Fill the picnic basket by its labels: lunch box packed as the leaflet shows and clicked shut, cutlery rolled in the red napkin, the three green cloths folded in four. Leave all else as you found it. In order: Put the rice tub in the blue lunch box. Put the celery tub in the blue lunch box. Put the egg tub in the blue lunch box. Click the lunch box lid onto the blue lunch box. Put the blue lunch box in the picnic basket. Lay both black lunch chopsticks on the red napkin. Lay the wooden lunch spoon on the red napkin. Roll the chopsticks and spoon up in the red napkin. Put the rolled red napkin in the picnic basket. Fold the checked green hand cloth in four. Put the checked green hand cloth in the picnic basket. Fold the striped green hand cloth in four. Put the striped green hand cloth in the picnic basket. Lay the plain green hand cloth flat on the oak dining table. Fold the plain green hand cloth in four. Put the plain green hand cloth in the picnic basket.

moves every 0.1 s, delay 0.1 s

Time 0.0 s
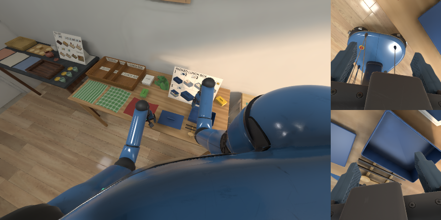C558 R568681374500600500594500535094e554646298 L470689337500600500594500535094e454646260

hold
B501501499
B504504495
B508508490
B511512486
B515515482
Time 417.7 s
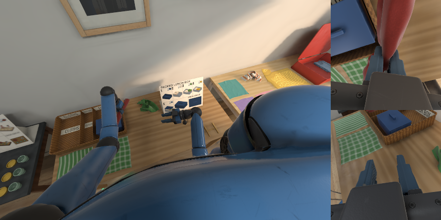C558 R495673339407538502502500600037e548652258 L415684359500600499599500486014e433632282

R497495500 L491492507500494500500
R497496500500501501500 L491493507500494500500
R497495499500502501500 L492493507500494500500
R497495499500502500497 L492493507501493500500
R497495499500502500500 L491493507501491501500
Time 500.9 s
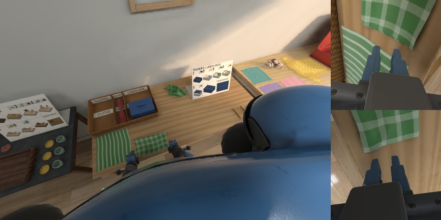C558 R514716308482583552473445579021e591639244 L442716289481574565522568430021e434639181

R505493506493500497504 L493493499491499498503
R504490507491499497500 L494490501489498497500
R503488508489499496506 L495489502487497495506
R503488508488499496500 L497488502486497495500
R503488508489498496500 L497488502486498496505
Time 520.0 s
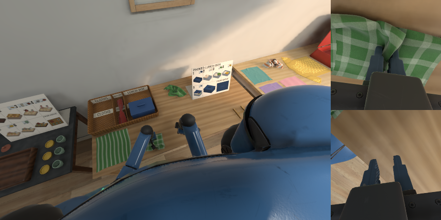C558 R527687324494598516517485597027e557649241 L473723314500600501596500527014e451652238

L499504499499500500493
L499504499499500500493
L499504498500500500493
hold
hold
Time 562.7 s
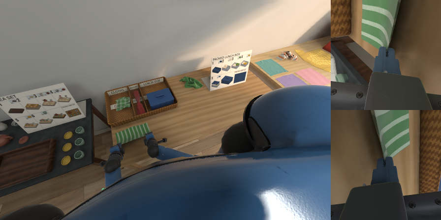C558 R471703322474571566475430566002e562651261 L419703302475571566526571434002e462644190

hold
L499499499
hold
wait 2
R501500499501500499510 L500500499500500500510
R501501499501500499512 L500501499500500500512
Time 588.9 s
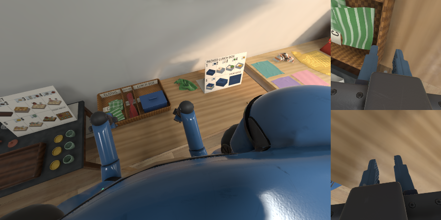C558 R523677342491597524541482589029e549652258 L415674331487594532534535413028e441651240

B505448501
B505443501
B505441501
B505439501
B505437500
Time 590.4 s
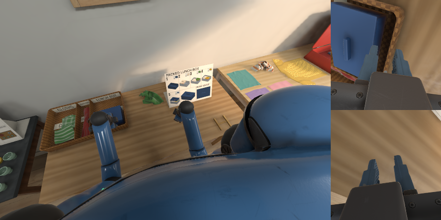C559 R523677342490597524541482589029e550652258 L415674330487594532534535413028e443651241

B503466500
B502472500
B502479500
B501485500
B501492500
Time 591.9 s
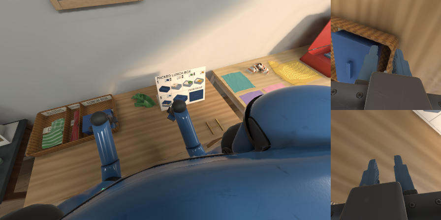C558 R509677346488596526549483586029e549653265 L415674330487594532534535413028e443651241

R467500507500505504505
R467500508501505504500
R466499508501506504500
R466499508500506504500
R467499508500505504504
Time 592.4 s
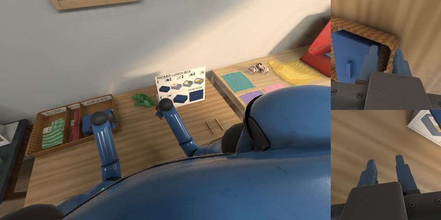C558 R492676350485595528558486580034e543652272 L415674330487594532534535413028e443651241

R469500509501505503500
R472501511501505503500
R477502515500504503500
R482503519500502503500
R485504524500502503500
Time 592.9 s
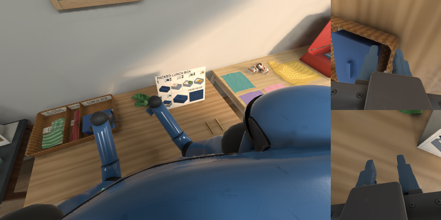C558 R477677356482594530566489575038e535650280 L415674330487594532534535413028e443651241

R486506528501502503503
R485507532501503503500
R484507534500503503500
R484507535500503503500
R484508535501503503500
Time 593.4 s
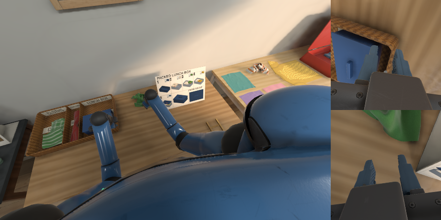C558 R468681373479593531570492571041e528646292 L415674330487594532534535413028e443651241

R485507533501503503500
R487506530501503503500
R488505527501502502500
R490505523501502502500
R494502513
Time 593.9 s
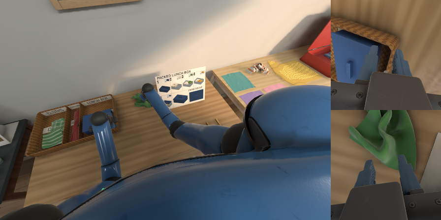C558 R460685390477592533574495567041e520638305 L415674330487594532534535413028e443651241

hold
R500500499500500500500
hold
hold
R498506502
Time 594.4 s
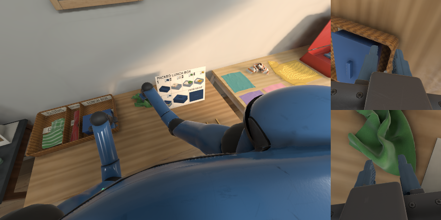C558 R459686393476591533574495567041e519636308 L415674330487594532534535413028e443651241

R497513505
R496517506
R495519507
R495521507
R495520507
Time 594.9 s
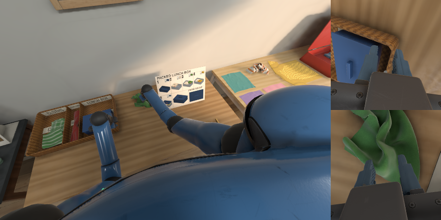C558 R457695396476591533574495567041e517634310 L415674330487594532534535413028e443651241

R496518505
R497514504
R498507502
R499501501
hold
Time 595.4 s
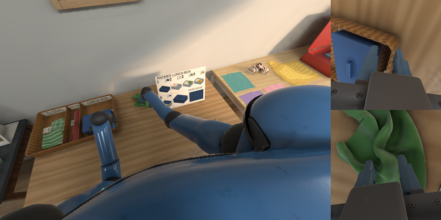C558 R455702398476591533574495567041e514629315 L415674330487594532534535413028e443651241

R501500500500500500489
hold
hold
hold
R500499499
hold
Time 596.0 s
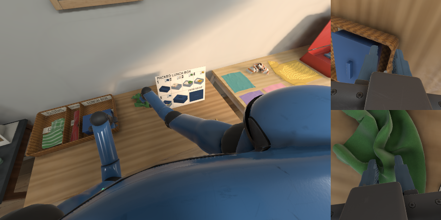C558 R455702398476591533574495567030e514629315 L415674330487594532534535413028e443651241

hold
R500500500500500500490
hold
hold
R500499500500500500490
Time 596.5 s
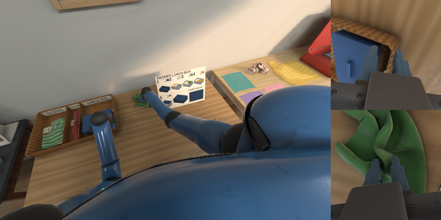C558 R455702398476591533574495567020e514629315 L415674330487594532534535413028e443651241

hold
hold
R500500500
hold
hold
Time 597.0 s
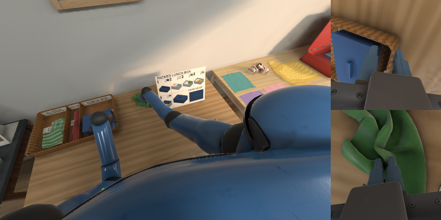C558 R455702398476591533574495567010e513629315 L415674330487594532534535413028e443651241

hold
hold
hold
hold
hold
hold
hold
hold
hold
hold
hold
hold
hold
hold
hold
hold
hold
hold
hold
hold
hold
hold
hold
hold
hold
hold
hold
hold
hold
hold
hold
hold
hold
hold
hold
hold
hold
hold
hold
hold
hold
hold
hold
hold
R500500500500500500495
R500500500500500500495
R500499500500500500495
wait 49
R499491496501500500500 L502501498501500498500
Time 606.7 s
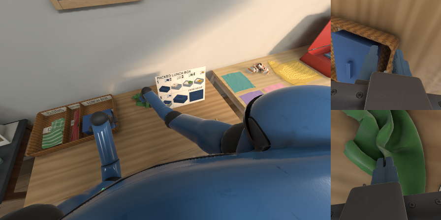C558 R455702398476591533574495567002e513629315 L415674330487594532534535413028e443651241

R499482492501500501500 L503502496501501495500
R499479491501500501500 L504502495501501493500
R499479492502500501500 L505502495501501493500
R499480492 L505503495502501492500
R499481491501500501500 L505503494502501491503
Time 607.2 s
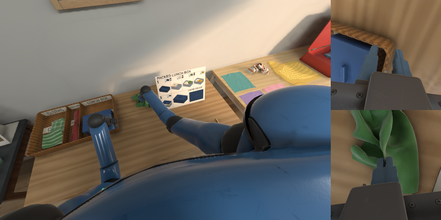C558 R455693395475590535574495567002e516634310 L417675329496594534536533413028e443652239

R500481490501500501500 L505503493502501490500
R501481488501500501500 L507504493502501490500
R503482484502500501500 L507504493502501489500
R505484481502501502500 L507504492502501489500
R507486478502501502500 L507504491502501489500
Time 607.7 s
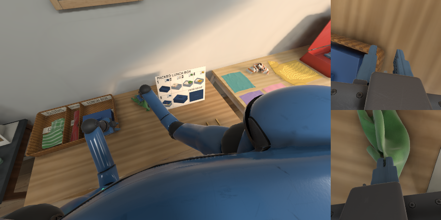C558 R455683388473589538575494566002e519639303 L420677325515591538540529413031e443652235

R508487477502501502500 L507504492503502488500
R508487476502501502500 L507504492503502487500
R507487476 L507504491502501487503
R507487476501500502500 L507503491502501488500
R508488476502500502500 L507503491503501488500
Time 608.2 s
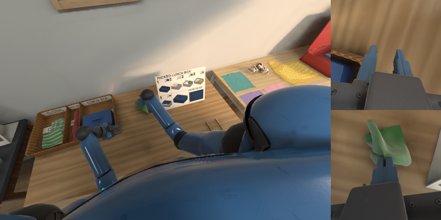C558 R460674374470586542576495565002e527647290 L424680320539582541544523413031e445652231

R509489476502501502500 L508503492503502488500
R509489479502501502500 L508504492502502488500
R511493481 L506504491502501488500
R513496482501500500500 L506503492502501488500
R516497482501500501500 L506502493502501489500
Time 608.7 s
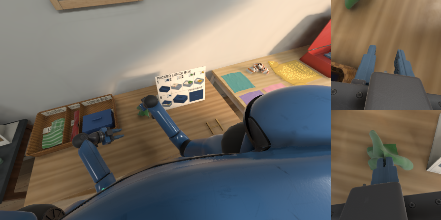C558 R465669363468584545577495564002e533650282 L428682316556570544547517413034e446653229

R518498482501500501500 L506502493502502490503
R520499481501500501500 L505502493502502491500
R522499480501500501500 L505502493502501491500
R521499481501500501500 L504502493502501492500
R519499482 L504501495501501493500
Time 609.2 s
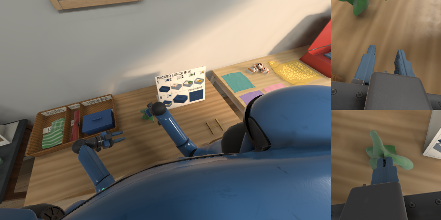C558 R476668351466582547577495564002e546652268 L431683311571555545547511412037e446653228

R517499484501500500500 L503501496501501493500
R515499487 L502501496501500494500
R509500492
L501500499500500499500
hold
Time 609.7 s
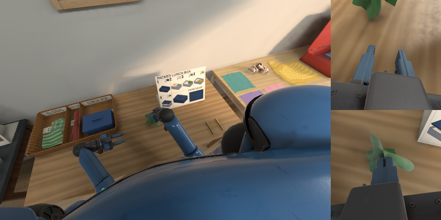C558 R484668344466581548577495564002e551652261 L432684309576547545548508412037e446653228

hold
hold
hold
hold
hold
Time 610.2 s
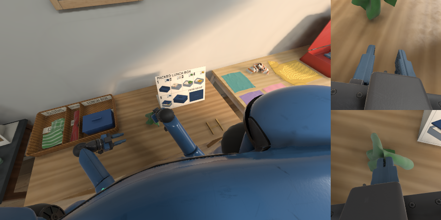C558 R484668344466581547577495564002e551652261 L433684309576547545547508412037e446653228

R500496500e501497499 L500497500e500497500
R500490500e501491499 L500490500e500491500
R500483500e501484499 L500483500e500484500
R500478500e500480500 L500478500e500480500
R500473500e499479501 L500473500e500479500
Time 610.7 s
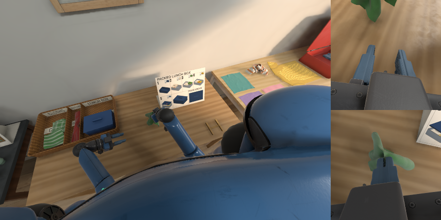C558 R484667344466581548577495564002e551652261 L433683309576547545547508412037e446653228

R500476500e500479500 L500476500e500479500
R500479500e501479499 L500479500e500479500
R500479500e501479499 L500479500e500479500
R500479500e501479499 L500479500e500479500
R500478500e501479499 L500479499e500479500
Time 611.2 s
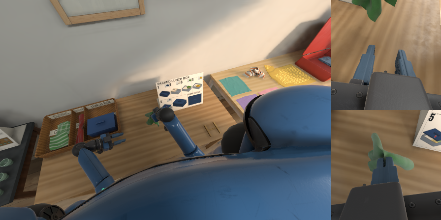C558 R484666344466581547577495564002e551652262 L432682309576547545547508412037e446653228

R500478500e501479499 L500478499e500479500
R500482500e502479498 L501482500e500479500
R500489500e503482497 L501489500e500483500
L500496500
hold
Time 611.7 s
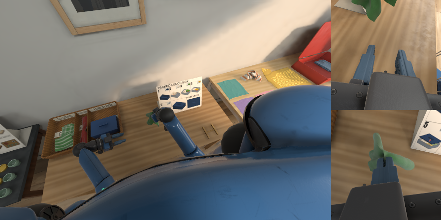C558 R483668344466581548577495564002e551652261 L433684309576547545547508412037e446653228

hold
R500499500501500501500
R500499500
R500499500500500500500
hold
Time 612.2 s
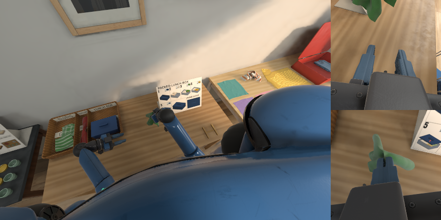C558 R484668344465581548577495564002e552652261 L433684309576547545547508412037e446653228

hold
hold
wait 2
R501498500498506503500 L502501500501500499500
R501497500496512506500 L504502501501499498500
R500497500496513506500 L505503502501498497500
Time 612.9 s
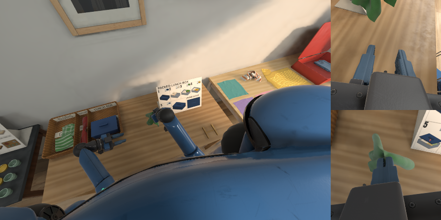C558 R484667344466581548579497561002e552652261 L433684309576546546547508412037e446653228

R499496500496513506500 L505504502502497496500
R499496500496513506500 L506504502502497496500
R500497500496513507500 L507505502502497496500
R500497500496513507500 L507505503502496495500
R500497500496513506500 L507506502502496495500
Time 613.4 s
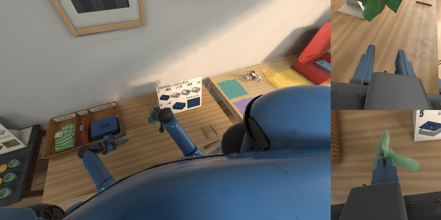C558 R484666344469581550592514536002e551652262 L436687311577538551553507416037e449653226

R500496500496514506500 L508506502502496495500
R500496500496514506500 L508506503502496495500
R500497500496513506500 L508506503502496495500
R500498500496513507500 L508506503502496494500
R500497499496513507500 L508506503503496494500
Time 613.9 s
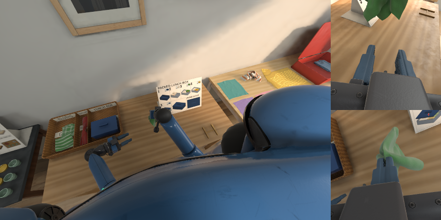C558 R483664345472581552596527509002e550653264 L441691312576529559560504420037e451652223

R501497499496513506500 L507505502503497495500
R501497500496513506500 L507505502502497496500
R500497500496513506500 L506505502502496496500
R499497500496513506500 L506505502502497496500
R500497500496513507500 L505504502501498496500
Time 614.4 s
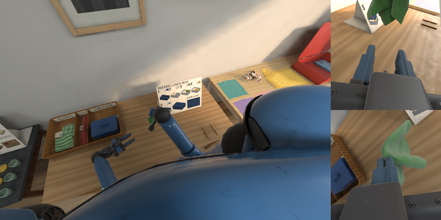C558 R484663344476582552591538483002e548653265 L445694314574519565565502424037e452652222

R500497500496513507500 L504503502501498497500
R500497500496512506500 L504503502501498498500
R500498499498507503500
R500499500499502501500
hold
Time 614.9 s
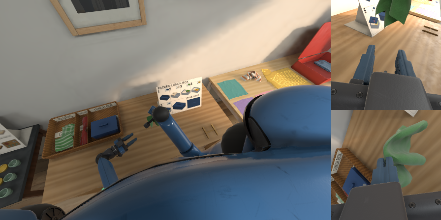C558 R483661344478583552582545464002e547653266 L447695315573514567567500426037e452652222

R500500500500500500500
hold
hold
hold
hold
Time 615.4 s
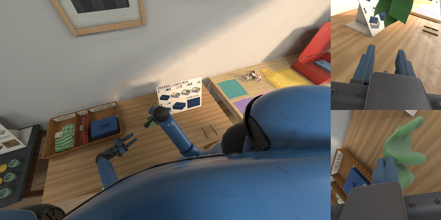C558 R483661344477583551582545463002e547653266 L447695315573514567567501426037e452652222

hold
hold
hold
hold
hold
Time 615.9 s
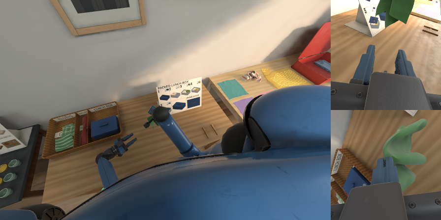C558 R483661344477583551582545463002e547653266 L447695315573514567567501426037e452652222

hold
hold
hold
hold
hold
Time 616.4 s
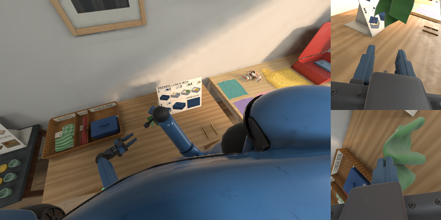C558 R483661344477583551582545463002e547653266 L447695315573514567567501426037e452652222

hold
L508498501501497499500
L516497503501494499500
L520497504501492499500
L522496504502490499500
L524495504502489499500
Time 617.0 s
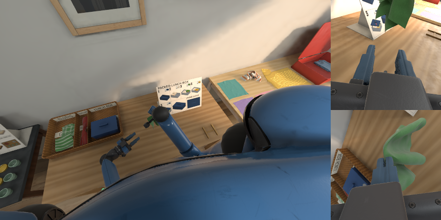C558 R483661344477583551582545463002e547653266 L452694316568513572573501432037e456652216

L525495505502488499500
L526495505502488499500
L525495505502488498503
L523495504502489498500
L521496504501490499500
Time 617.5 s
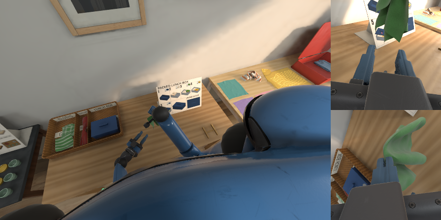C558 R483661344477583551582545463002e547653266 L468691320549508587587501451037e452648199

L518498504501491499500
L515499505501493499500
L512500506
L510500509
L507500512
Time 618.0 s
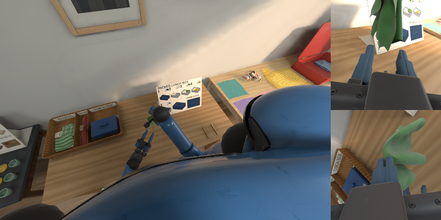C558 R483661344477583551582545463002e547653266 L476691323538506592592500462040e443648200

L506501513
L506501514
L506501514
L506500513
L505500510
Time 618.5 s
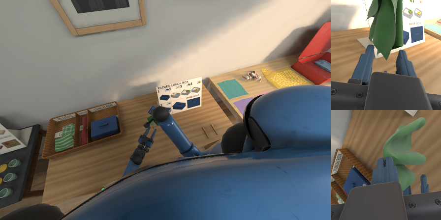C558 R483661344477583551582545463002e547653266 L479691329538506592592500462040e443650206

L503500506
hold
hold
hold
L500500500499500500486
hold
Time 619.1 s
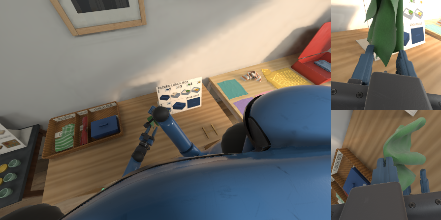C558 R483661344477583551582545463002e547653266 L481691332538506592592500462040e444651209

hold
hold
hold
hold
L500500500501500500487
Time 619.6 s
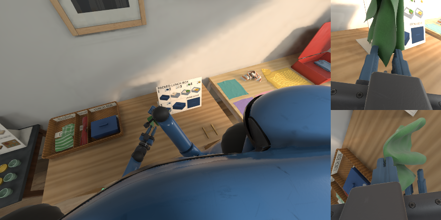C558 R483661344477583551582545463002e547653266 L481691332538507592592500462026e444651209

hold
hold
hold
L500499500500500500493
L500499499500500500493
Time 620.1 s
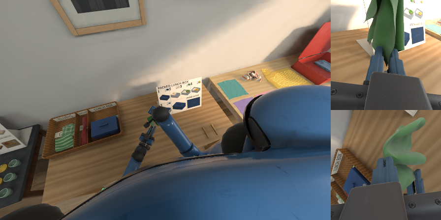C558 R483661344477583551582545463002e547653266 L481691333538506592592500462006e444651209

L500500499500500501495
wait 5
R500500500500500500517
hold
hold
hold
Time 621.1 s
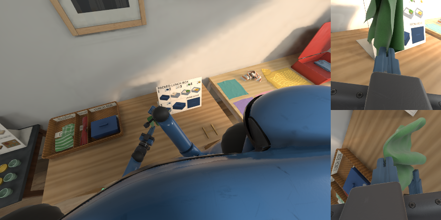C558 R483661344477583551582545463002e547653266 L481691332538507592592501462002e444651209

hold
hold
R500499500500500500518 L500499500
L499498500
R503501503502498500506 L498498499499500501500
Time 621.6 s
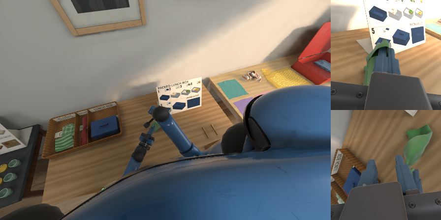C558 R483661344477583551582545463037e547653266 L481691332538507592592501462002e444651209

R506503509504495501500 L496497498498500503500
R509504513506492501500 L495495498498500504500
R510504514508491501500 L494493498498500504500
R510504514509490501500 L493492498498500504500
R510505513508490501500 L493493498498500505500
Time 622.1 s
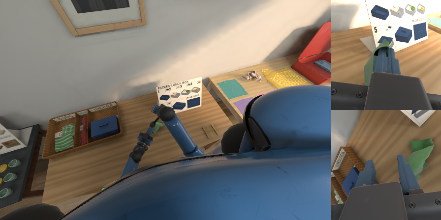C558 R488663351468576557585550482039e551652261 L478688331538513592592506461002e444650204

R510505513508489502500 L493493498499500505500
R509505513509489502500 L493493498499500505500
R509505512510489501500 L493493498498500505500
R509505510510488501500 L493493498498499504500
R509505509509488502500 L494492499498500505500
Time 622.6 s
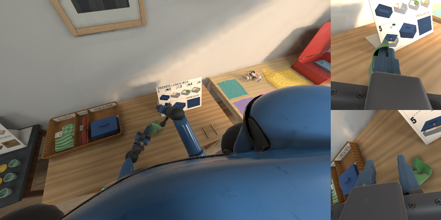C558 R492666357455566560585553506039e554652255 L474685330536519591591512461002e445649201

R508506508510488502500 L494491500498501506500
R506506507510487501500 L493491500497501507500
R506507505510487501500 L493491500496501508500
R505507503511487501500 L492489500495501509500
R504508501511487501500 L491487500495501511500
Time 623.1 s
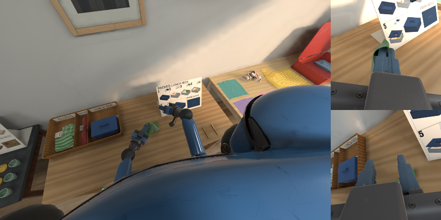C558 R497670361437552557577551539039e552651250 L470679330534530589588523458002e446648199

R503508499510487502500 L491486500495501512500
R502509497510487502500 L490486501495501512500
R501510495511487501500 L489485501495501513500
R501511494511487501500 L488483501494501513500
R500512492510487502500 L488482501494502513500
